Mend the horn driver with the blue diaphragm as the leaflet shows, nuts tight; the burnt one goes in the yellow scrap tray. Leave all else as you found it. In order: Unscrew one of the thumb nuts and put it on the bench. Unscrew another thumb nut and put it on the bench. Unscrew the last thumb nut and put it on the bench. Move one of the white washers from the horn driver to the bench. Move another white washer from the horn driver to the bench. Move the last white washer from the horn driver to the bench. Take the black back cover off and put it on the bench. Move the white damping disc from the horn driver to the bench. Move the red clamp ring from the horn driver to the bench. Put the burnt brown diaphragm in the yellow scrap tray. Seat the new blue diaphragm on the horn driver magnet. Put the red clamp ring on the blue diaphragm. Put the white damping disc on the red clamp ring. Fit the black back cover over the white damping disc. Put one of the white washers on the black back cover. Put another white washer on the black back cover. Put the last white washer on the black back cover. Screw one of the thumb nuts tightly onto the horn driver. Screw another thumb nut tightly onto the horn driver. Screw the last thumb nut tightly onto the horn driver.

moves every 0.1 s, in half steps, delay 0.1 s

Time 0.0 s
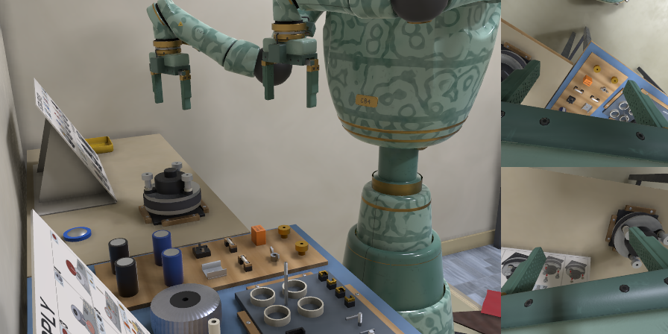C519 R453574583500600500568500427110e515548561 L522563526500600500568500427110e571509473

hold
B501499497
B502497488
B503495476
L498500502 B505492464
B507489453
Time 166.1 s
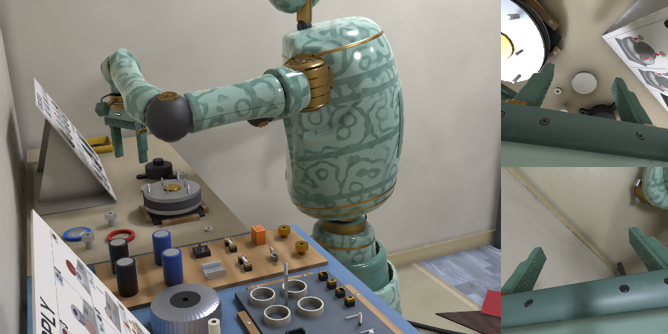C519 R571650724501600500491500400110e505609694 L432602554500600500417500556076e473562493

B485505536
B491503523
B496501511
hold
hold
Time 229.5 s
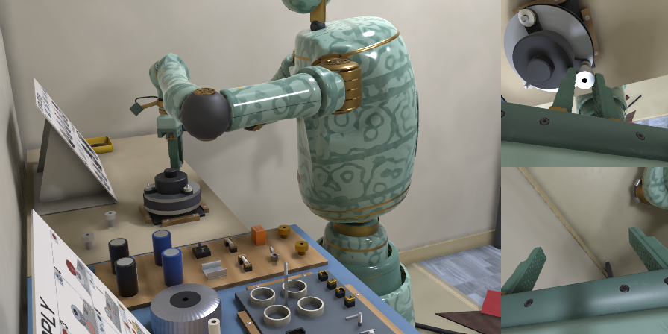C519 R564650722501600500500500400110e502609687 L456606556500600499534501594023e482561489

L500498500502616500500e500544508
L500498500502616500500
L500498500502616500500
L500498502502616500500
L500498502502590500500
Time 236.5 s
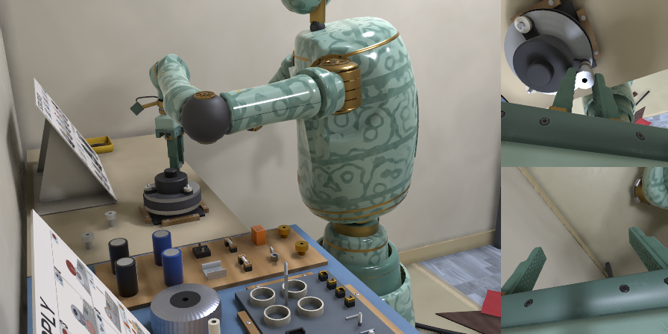C519 R564650722501600500500500400110e502609687 L456606555500600499544501590023e482562489

L500498500502616500500
L500498500502616500500
L500498500500616500500e503542512
L500498500500608500500
L500498500502568500500
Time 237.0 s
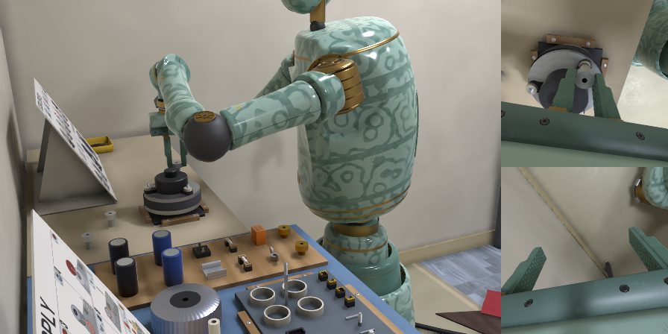C519 R564650722501600500500500400110e502609687 L456606555499600499600501507023e482572492

hold
L500498500500504500500
hold
hold
L502498500500500500510
hold
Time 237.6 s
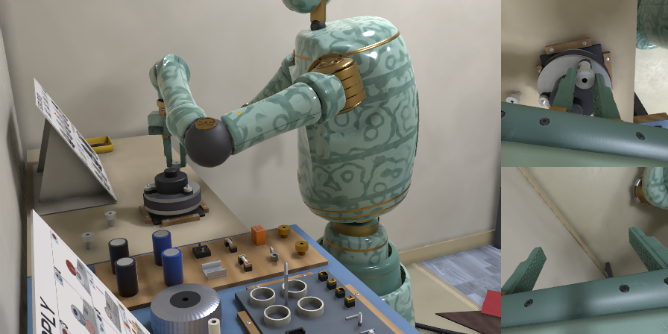C519 R564650722501600500500500400110e502609687 L456606555499600500600501496028e482573492

L502498500500492500500
L500500500500452500500
L500500500500410500500
L500498500500390500500
L502498500500384500500
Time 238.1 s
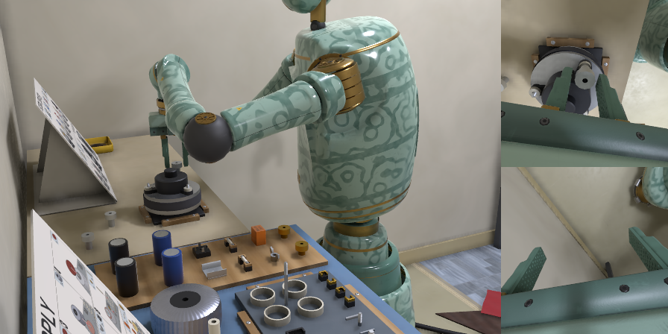C519 R564650722501600500500500400110e502609687 L456606555500600499592501538033e482567490

L502498500500384500500e500468492
L500498500500386500500
L500500500500384500500
L500498500500384500500
L502498500500384502500
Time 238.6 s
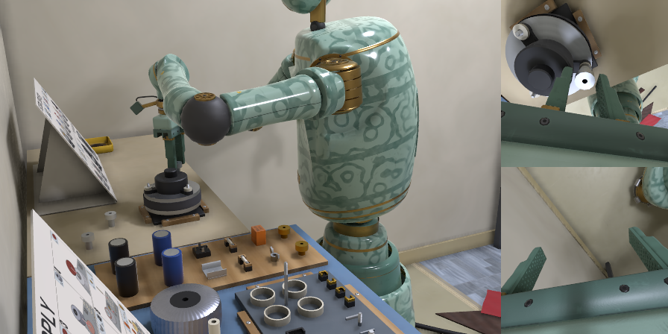C519 R564650722501600500500500400110e502609687 L456606555500600500522500597033e482560489

L502498500500384502500
L502500500500384500500
L500498500500386500500
L500498500500386500500
L500498500500386500500
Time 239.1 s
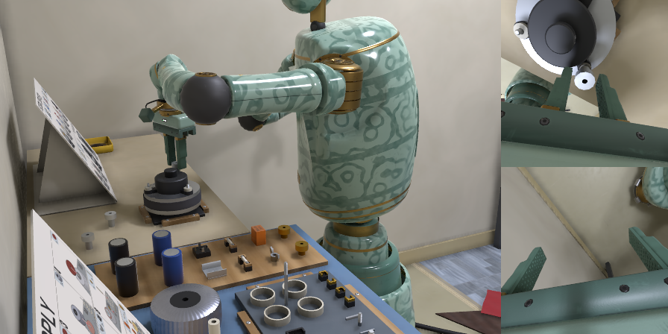C519 R564650722501600500500500400110e502609687 L456606556499600500419500559033e483549489

L502500500500384500500
L502500500500384500500
L502498500500384500500
L500498500500384500500
L500498500500386500500
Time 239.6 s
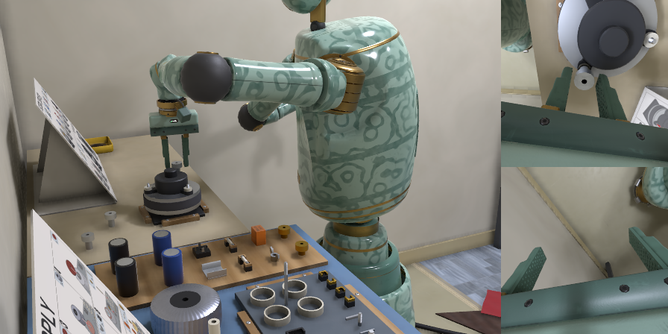C519 R564650722501600500500500400110e502609687 L456606556499600500409499459033e484540490

L500498500500386500500
L500498498500384500500
L502498498500384500500
L502500500500384500500
L502500500500384500500
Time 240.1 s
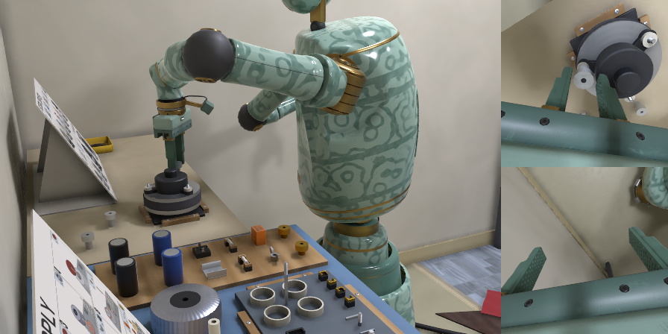C519 R564650722501600500500500400110e502609687 L456606555500600500480500402033e485532492

L500498500500386500500
L500498500500394500500
L500498500500430500500
hold
hold
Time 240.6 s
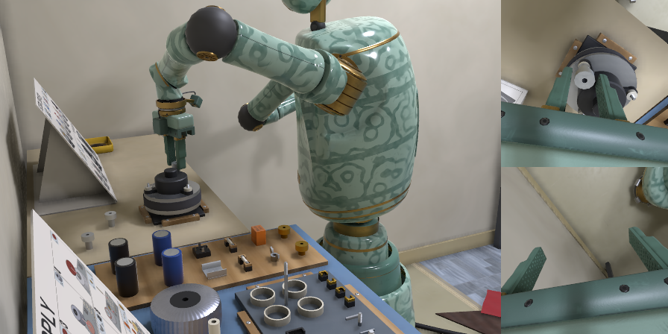C519 R564650722501600500500500400110e502609687 L456606556500600500568500427033e486523496

hold
L502500500500500500467
hold
hold
hold
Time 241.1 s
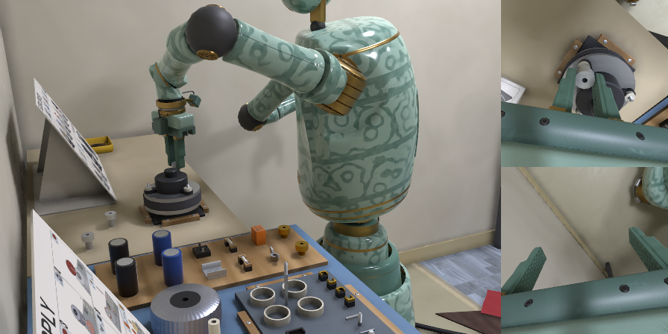C519 R564650722501600500500500400110e502609687 L456606556500600500568500427023e486523496

L502500500500526500500
L502500500500570500500
L502500500500604500500
L502500500500616500500
L502500500500618500500
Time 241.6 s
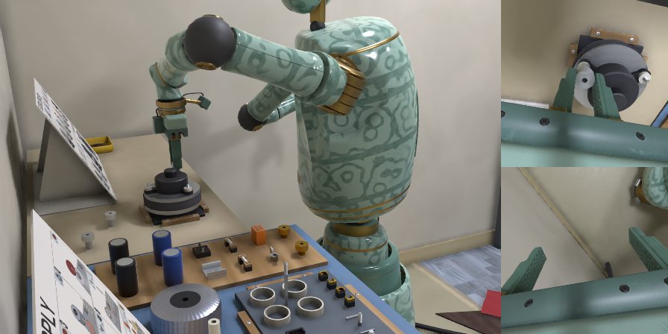C519 R564650722501600500500500400110e502609687 L456606556500600499510500401023e485530493

L502500500500616500500
L502500498500616500500
L502500498500616498500
L502500498500616498500
L502500498502616498500
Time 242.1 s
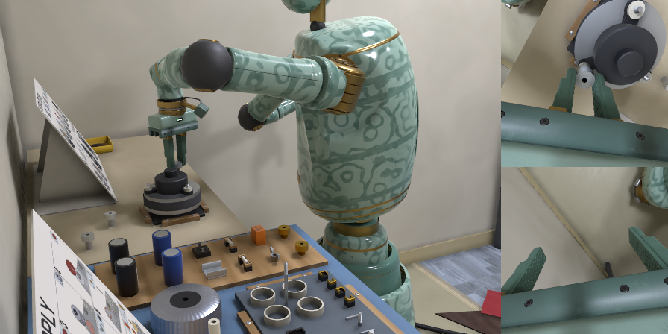C519 R564650722501600500500500400110e502609687 L456606556499600499418499442023e483539490

L502500498502616498500
L502500498500616500500
L500498496500616500500
L500498496500614500500
L500498496500614500500
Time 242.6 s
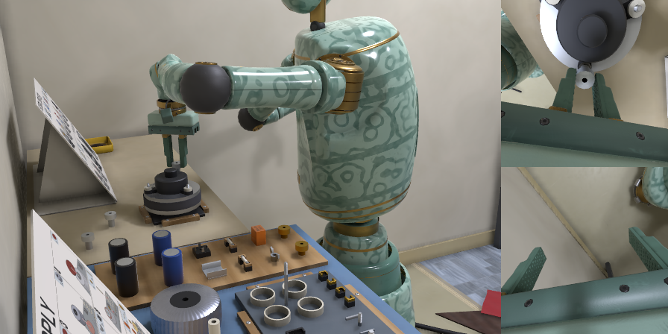C519 R564650722501600500500500400110e502609687 L456606556500600500410500543023e483549489

L500498496500616500500
L500498498500616500500
L500498498500616500500
L500498498500616500500
L500498498500616500500
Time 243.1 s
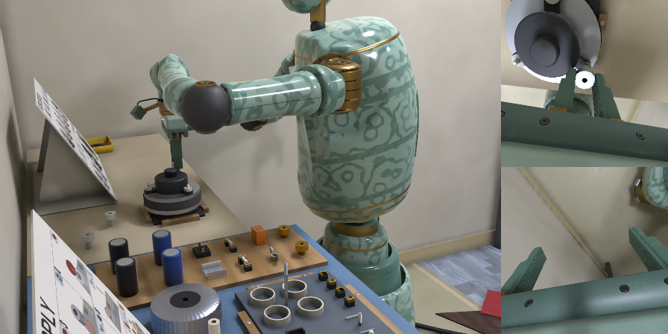C519 R564650722501600500500500400110e502609687 L456606556499600499493501600023e482557489

L500498498500616500500
L498498498500616500500
L500498498500616500500e500542508
L500498500500614500500
L500498500500616500500
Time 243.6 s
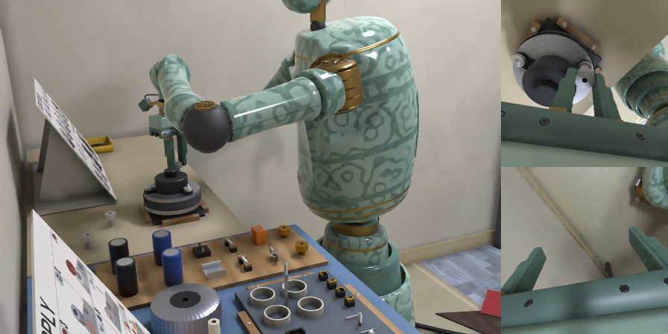C519 R564650722501600500500500400110e502609687 L456606555499600499583501555023e482567490

L500498500502616498500
L500498500502590498500
L500498500500546500500
hold
hold
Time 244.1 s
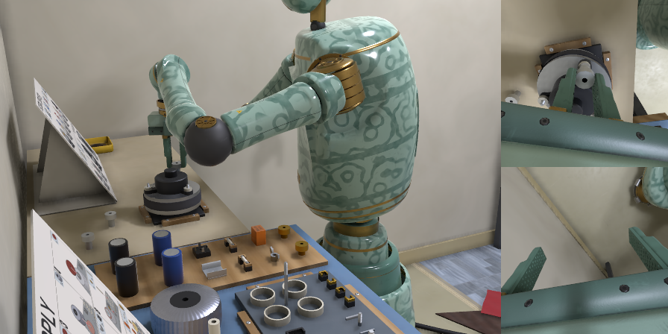C519 R564650722501600500500500400110e502609687 L456606555500600499600500496023e482573492

L500498500500498500510
hold
hold
hold
L502500500500492500500
L502500500500454500500
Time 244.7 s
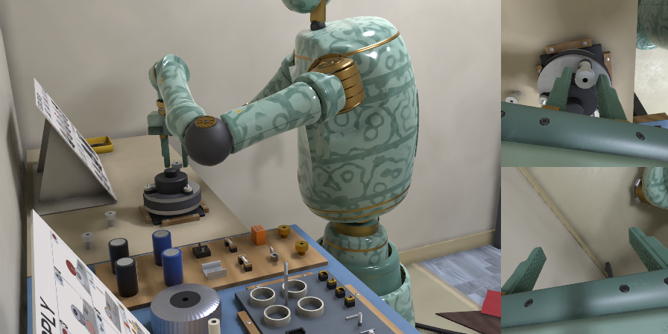C519 R564650722501600500500500400110e502609687 L456606555500600499600500497033e482572492

L502498498500410500500e500476490
L502498500500388500500
L500500500500382500500
L500498500500382500500
L500498500500384502500
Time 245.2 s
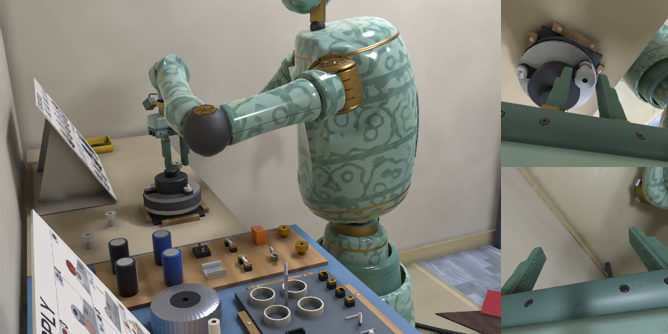C519 R564650722501600500500500400110e502609687 L456606555500600500567500574033e482564489

L502498500500384502500
L502500500500382500500
L502498500500384500500
L500498500500384500500e500472500
L500498500500382500500
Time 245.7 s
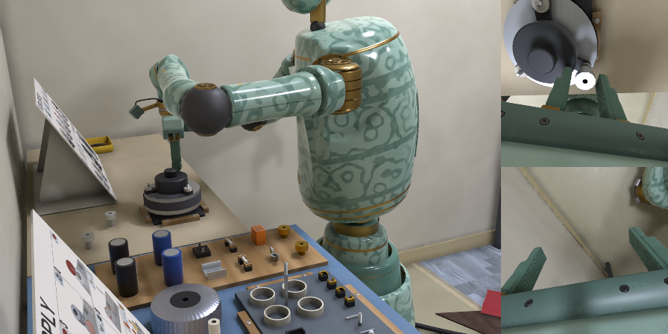C519 R564650722501600500500500400110e502609687 L456606555499600500468500595033e482554488

L500500500500384500500
L502498500500384500500
L502498500500382500500
L500498500500384500500
L500500500500384500500
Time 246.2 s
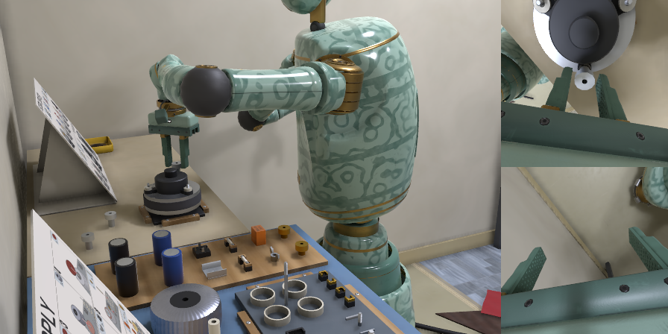C519 R564650722501600500500500400110e502609687 L456606555499600500401500517033e483545489

L500500500500382500500
L502498500498384500500
L502498500498384500500
L500498500500384500500
L500498500500382500500
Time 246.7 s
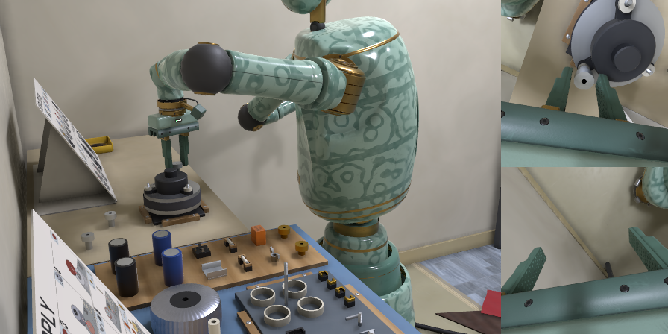C519 R564650722501600500500500400110e502609687 L456606556500600499438499422033e484536491

L500498500500390500500
L502498500500432500500
L502498500500474500500
hold
L500500500
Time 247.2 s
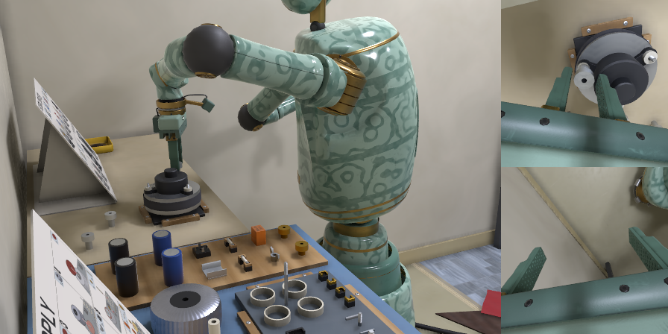C519 R564650722501600500500500400110e502609687 L456606556500600499497499400033e485531493

L500500500500502502467
hold
hold
hold
L502498498500508500500
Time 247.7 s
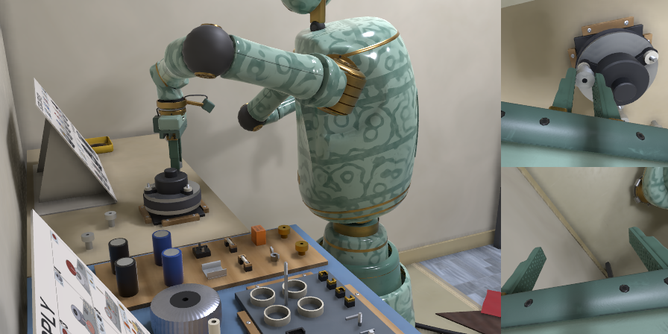C519 R564650722501600500500500400110e502609687 L456606556499600499496499400023e485531493

L502498498500548500500
L502498498500592498500
L502498498500614498500
L502498498500618498500
L502498498502620500500
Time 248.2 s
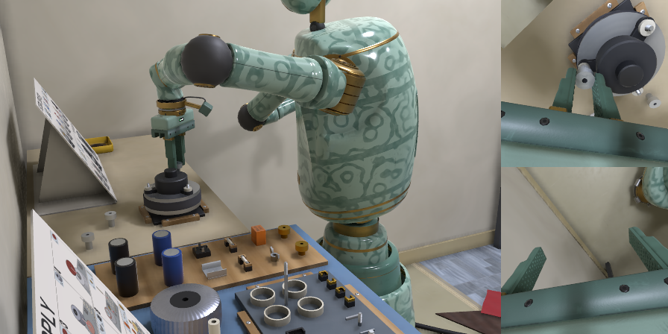C519 R564650722501600500500500400110e502609687 L456606556500600499436499423023e484538490

L500498498502620500500
L500498498500620500500
L500498498500618500500
L500498498500618500500
L500498496500618500500
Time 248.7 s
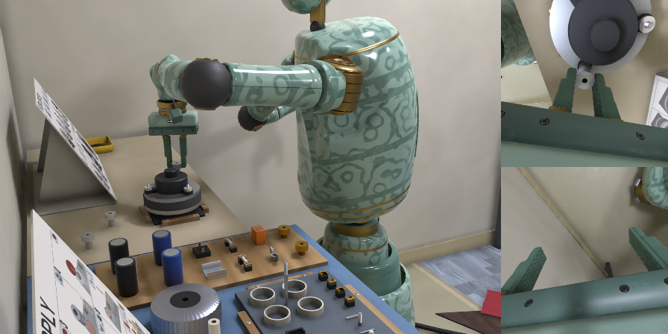C519 R564650722501600500500500400110e502609687 L456606556499600500401499510023e483546489

L500498496500618500500
L500498496500618500500
L500498498500618500500
L500498498500620500500
L500498498500620500500
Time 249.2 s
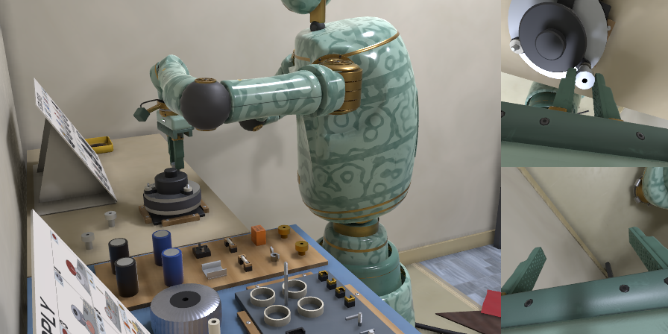C519 R564650722501600500500500400110e502609687 L456606556499600500472500596023e482557488

L500498498500618500500
L500498498500620500500
L500498498500620500500
L500498498500620500500
L500498498500612500500e500540510
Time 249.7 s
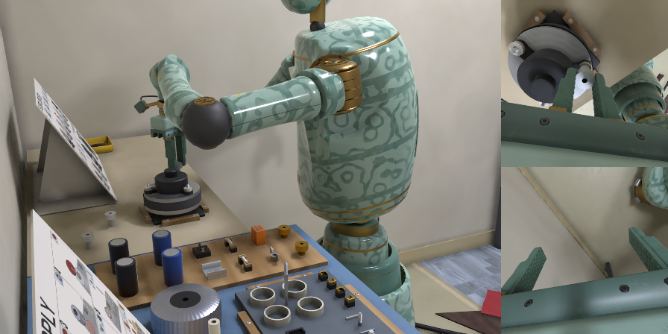C519 R564650722501600500500500400110e502609687 L456606555500600500571501570023e482566490

L500498498500574500500
L500498500500532500500
hold
L500498500
L500498500500502500516
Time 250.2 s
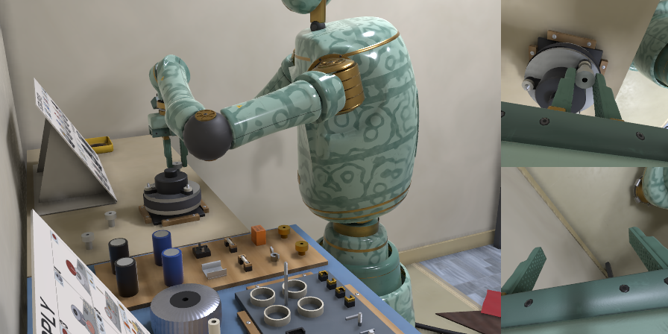C519 R564650722501600500500500400110e502609687 L456606555500600499594500535024e482569491

hold
hold
hold
L502496500
L502478500
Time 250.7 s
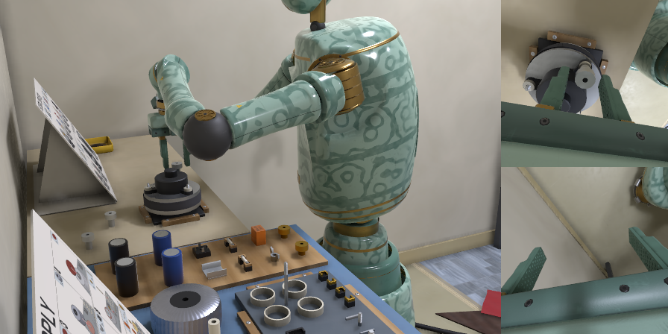C519 R564650722501600500500500400110e502609687 L456606555500600499594500534040e482569491

L496460496500494500500
L479456481500458500500
L458466462500418500500
L444480448500398500500
L437494445500394500500
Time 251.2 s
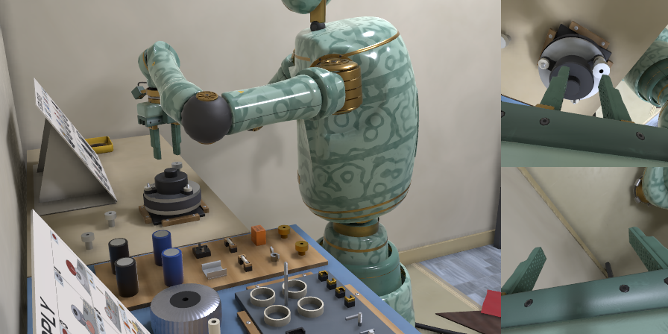C519 R564650722501600500500500400110e502609687 L449597548500600500567500574040e483559487

L435502443500394502500
L437506443500396502500
L437512441498396502500
L437520443498396502500
L442528449500396502500
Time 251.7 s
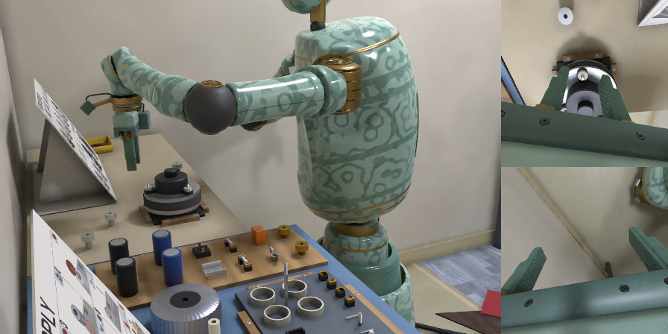C519 R564650722501600500500500400110e502609687 L432600533500600500477500597040e485555485

L448538454500396502500
L460546464498396500500
L473552475498394500500
L485548489500394502500
L494540494500402502500
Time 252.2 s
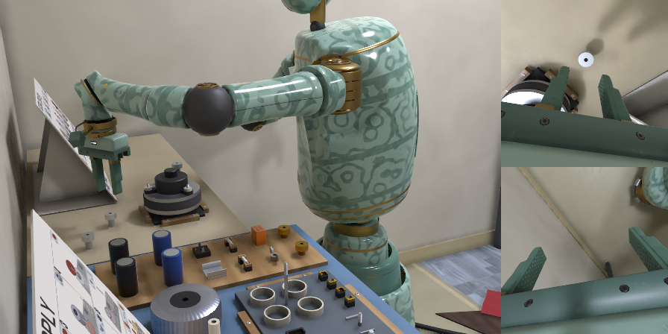C519 R564650722501600500500500400110e502609687 L422612525500600500407500536040e484557487

L498522498500438502500
hold
L502500500
hold
L502502500
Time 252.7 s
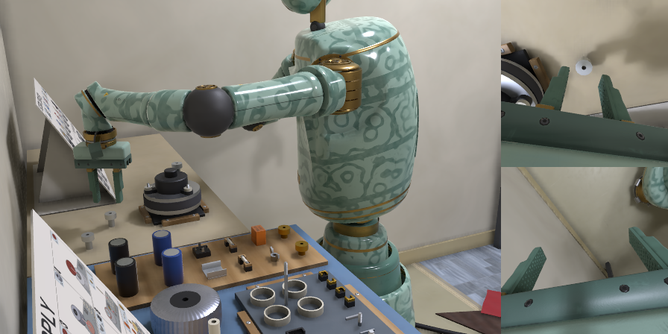C519 R564650722501600500500500400110e502609687 L422615524499600500400499509040e484557486

L502516500
L502530500
L502534500
L500530500
L502522500
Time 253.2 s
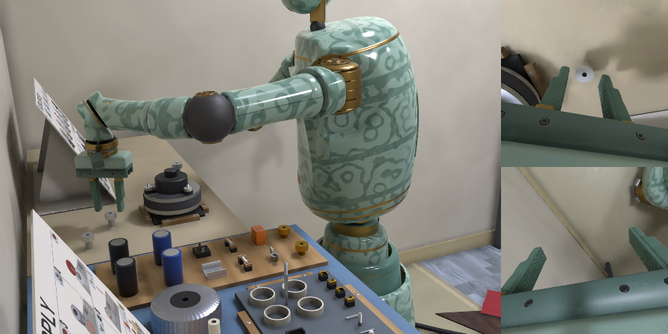C519 R564650722501600500500500400110e502609687 L422622524500600500400500510040e484561487

L502518500
hold
hold
hold
L500500500500500500460
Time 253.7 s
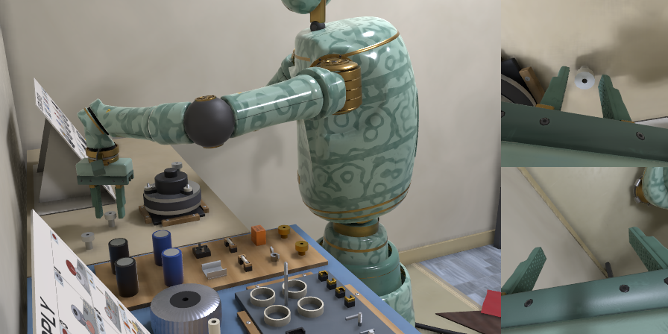C519 R564650722501600500500500400110e502609687 L422624524499600500400499510040e484562487

L500502500
hold
L500498500
L500480500
L502458500500492500500
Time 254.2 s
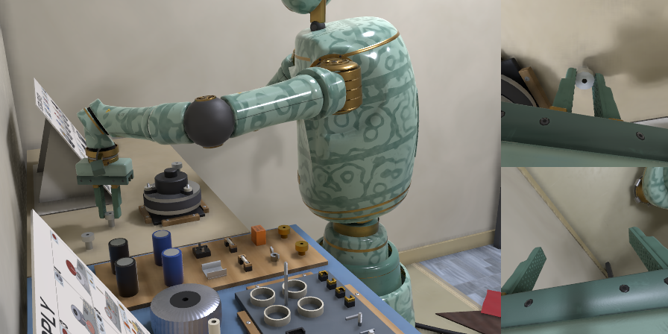C519 R564650722501600500500500400110e502609687 L422623524500600500400500510023e484561487

L502446502500458500500
L504446502500424500500
L504448504500406498500
L508446504500400498500
L512444507500400500500
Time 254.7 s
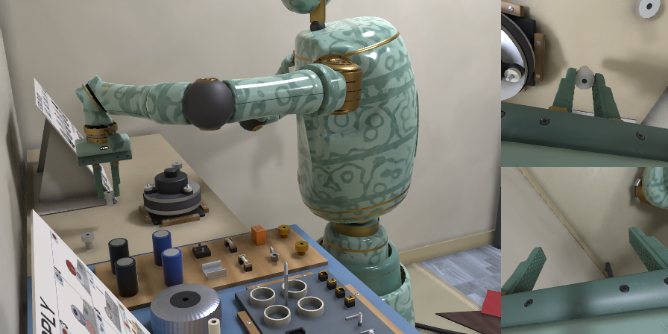C519 R564650722501600500500500400110e502609687 L423609525500600500415500447023e484551486

L519446511500400500500
L527452515500400498500
L533460521500400498500e514442499
L539470524500400500500e514446499
L541480528500400500500
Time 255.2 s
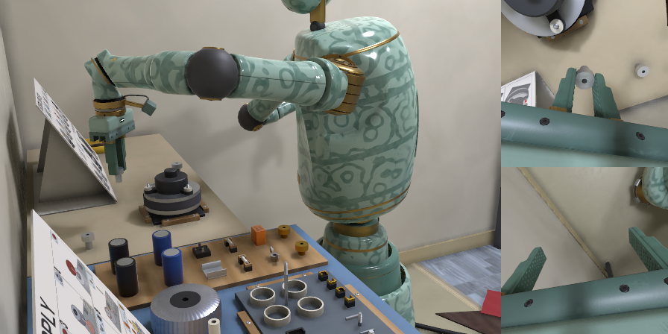C519 R564650722501600500500500400110e502609687 L430598530499600499490499400023e487537486

L541490526500400500500
L539492524500400498500
L537494522500400498500
L531498519500404500500
L523506515500416500500
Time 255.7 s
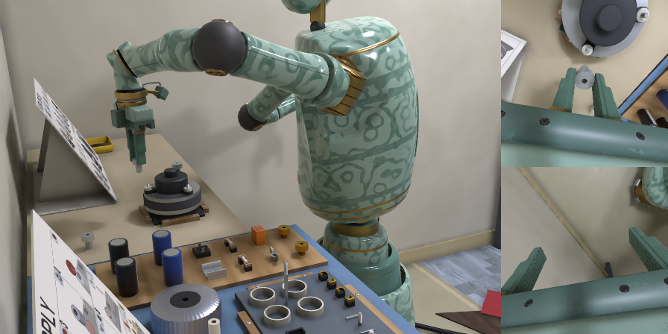C519 R564650722501600500500500400110e502609687 L439596536500600499572500431023e490527487

L516514509500432500500
L510510506500460500500
L504504502
hold
hold
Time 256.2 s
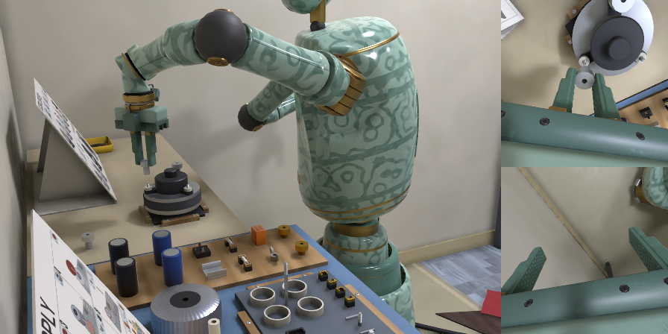C519 R564650722501600500500500400110e502609687 L442598537500600499590500457023e491525488

L500514500
L502528498
L502530498
L502522500
L500516500
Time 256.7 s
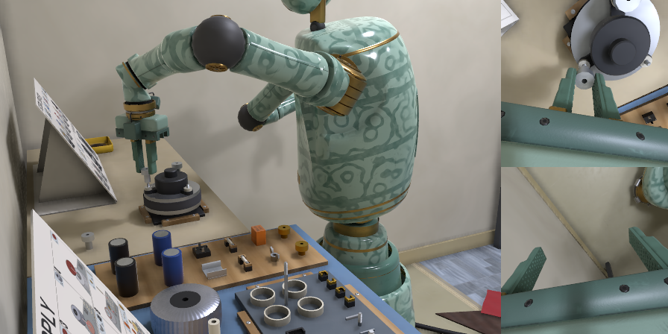C519 R564650722501600500500500400110e502609687 L442604537500600499590500457023e489528488

L500512500500506500500
L500506500502546500500
L500504500502590500500
L500504500500612500500
L500504500500616500500
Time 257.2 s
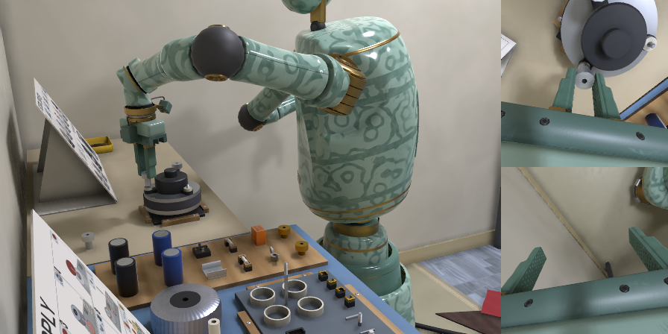C519 R564650722501600500500500400110e502609687 L442605537500600499556499417023e489533486

L500504498502618500500
L500504498502618500500
L500504498500618500500e498524494
L500504498500618500500
L500504498500616500500
